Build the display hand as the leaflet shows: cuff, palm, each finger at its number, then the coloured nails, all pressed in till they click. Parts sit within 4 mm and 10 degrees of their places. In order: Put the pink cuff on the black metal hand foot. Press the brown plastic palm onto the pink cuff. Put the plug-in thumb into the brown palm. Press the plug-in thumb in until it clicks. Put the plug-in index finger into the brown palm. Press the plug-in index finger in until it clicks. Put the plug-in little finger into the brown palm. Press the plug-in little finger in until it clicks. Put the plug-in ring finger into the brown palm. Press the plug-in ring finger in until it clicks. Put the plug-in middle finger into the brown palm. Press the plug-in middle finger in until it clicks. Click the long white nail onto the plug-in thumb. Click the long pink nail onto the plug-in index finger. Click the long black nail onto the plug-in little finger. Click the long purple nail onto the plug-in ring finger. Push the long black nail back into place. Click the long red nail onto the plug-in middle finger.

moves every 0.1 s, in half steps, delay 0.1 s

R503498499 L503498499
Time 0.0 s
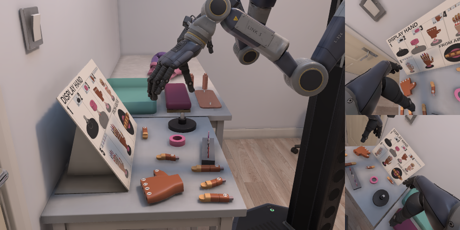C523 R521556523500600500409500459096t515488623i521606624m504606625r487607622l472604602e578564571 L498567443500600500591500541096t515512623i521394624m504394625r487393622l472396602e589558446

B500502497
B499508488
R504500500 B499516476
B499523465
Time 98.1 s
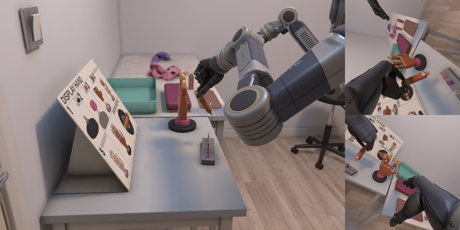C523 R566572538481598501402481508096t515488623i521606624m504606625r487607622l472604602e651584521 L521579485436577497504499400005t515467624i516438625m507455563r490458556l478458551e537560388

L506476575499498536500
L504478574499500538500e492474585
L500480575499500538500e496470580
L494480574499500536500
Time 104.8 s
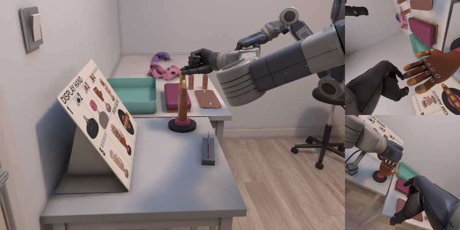C523 R567572537480598501402480508058t515495625i515593626m506543574r490540567l479539560e651584521 L510571513404528497504505400011t515472624i515434625m506457574r490460566l479461559e537552414

Rt500510500i500489500 L503492493494500493500i502508498
Rt500512500i500488500 L507474477499498491500e488486487
Rt500513500i500489500 L512460457503496486500
Rt500511500i500488500 L513460430508496479500i499496501
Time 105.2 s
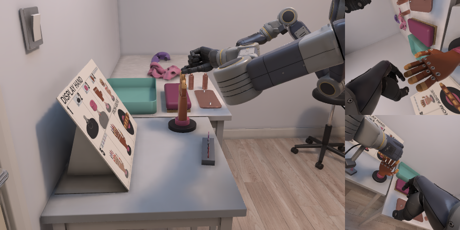C523 R566572538481598501402481508040t515507625i515581626m506543574r490540566l479539560e651584522 L510569511405532496505504400008t515472624i517441624m506457574r490460566l479461559e536551413

R502498494t500510500i500488500 L513466409511494476500i499493502
R497502486t500509500i500488500 L510474399512492473500e495514417
R488506474502500501500t500509500i500494500 L509480397511492470500i499496501e501514413
R477512453505502498500t500511500i500496500e487508489 L507484396510492472500e510518410
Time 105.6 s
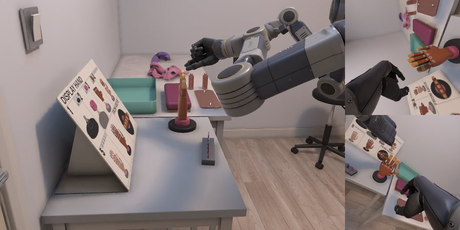C523 R566573536480598501402480508018t515521625i515565626m506543574r490540566l479539560e650584520 L513562490414551496511510401011t515472624i516435625m506456574r490460566l479461559e534554393

R468518432506506496500t500505499i501492498r500500499e477510487 L505486395512492473500e518522406
R464522420508508495500t502522493i504475491m500500497r500500498l500501498e468514484 L504488393513492471500e527522405
R460526413508508495500t500503499i500497499m500501500r500501500l501500500e459512489 L504490393513492471500e536520404
R459528410509508493500t501516495i502489495m500500498r500501498l501500499e454506498 L504490393513492471500
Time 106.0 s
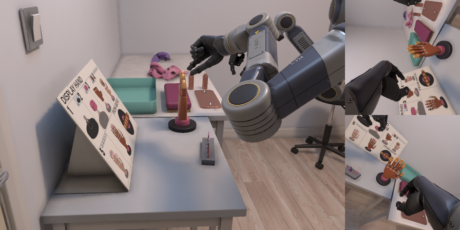C523 R558577522484599507402484512000t516536622i517549621m506543573r490540565l478539559e644587517 L514560467427569498519516403011t515472624i515434626m506456574r490460566l479461559e539558371

R458530412511508493500t499494503i498513504m500500502r500500501l500500501e445502505 L503492394511494470500
R459532414511508493500e436498510 L503496394511494470500
R459534416508508495500l500500501e427494511 L503500394511492470500
R459534416508508496500e424492504 L503502394511492470500
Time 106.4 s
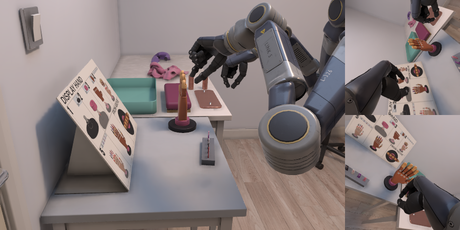C523 R548584503491598515402488517004t515533624i516560625m506544574r490540566l478539559e630586519 L515559444444583501527520406011t515472624i515434626m506456574r490460566l479461559e554562351

R461536417505506498500t500499500e427492496 L501504394513492471500
R462538418503502499500e433492490 L501508394513492471500
R462540418e440492484 L503512394513494471500
R464544420e444492477 L502518396513494471500
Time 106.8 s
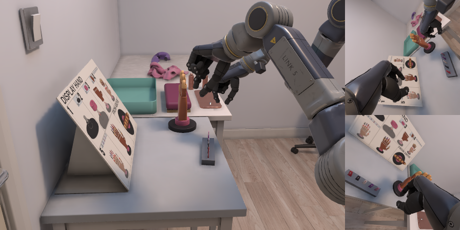C523 R539593485494598519403490520006t515531624i516561625m506544575r490540566l479539560e614584517 L516561421463593507537522410011t515472624i515434626m506456574r490460566l479461559e574567339

R464546425e450490475 L501524400511492470500
R468548431e456492475 L501534411510492472500
R473546441e466492477 L503540424509494476500
R481536459 L503534448507496481500
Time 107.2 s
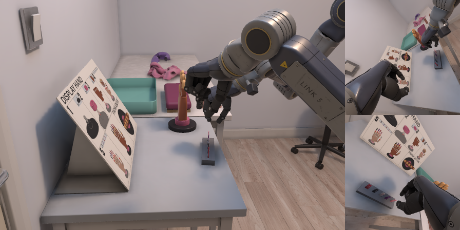C523 R532602470494598519403490520006t515531624i516561625m506544575r490540566l479539560e606583513 L517566403481597514545521413011t515472624i515434626m506456574r490460566l479461559e585569338

R491522478 L502522471504498489500
R498510493 L503512491
L503502499
hold
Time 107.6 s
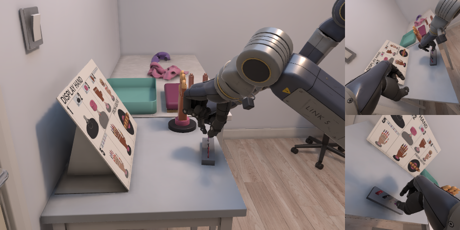C523 R529607464493598519403489520006t515531624i516561625m506544575r490540566l479539560e603582510 L517572395490598518548520415011t515472624i515434626m506456574r490460566l479461559e590571339

hold
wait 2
L503500503
L504498506
hold
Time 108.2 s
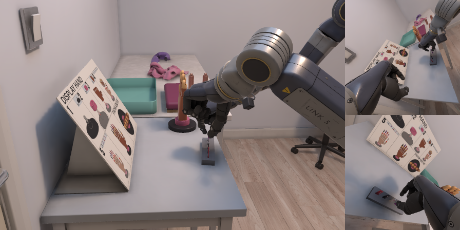C523 R529607464493598519403489520006t515531624i516561625m506544575r490540566l479539560e603582511 L517572395490598517548520415011t515472624i515434626m506456574r490460566l479461559e590571339

hold
hold
R501508503499502502500
R503518503
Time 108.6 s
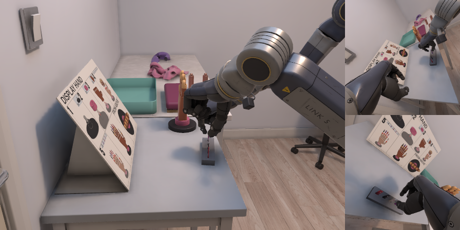C523 R528608464493598519403489520006t515531624i516561625m506544575r490540566l479539560e603582510 L517572395490598517548520415011t515472624i515434626m506456574r490460566l479461559e590571339

R503522503499502502500
R504522501
R504518501
R503512503
